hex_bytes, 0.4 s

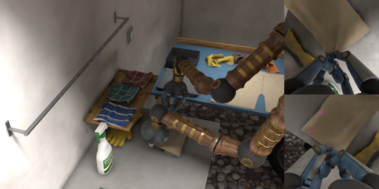R 148 1229 1537, -17 96 -21, -93 -9 34, 0, tips 0 -10 178, -25 0 113, 0 9 177, 14 0 153. L 39 1230 1285, -8 93 35, 95 18 -26, 0, tips 0 7 176, -25 0 113, -1 -10 178, 16 0 149. Base. Camera 2206, -1 59 81, 100 1 0

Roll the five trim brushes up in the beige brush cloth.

7F480A81C800800800FFF8008008008008008008008008008008008007F77F581A819814806FFF800800800800800800800800800800800800800800800
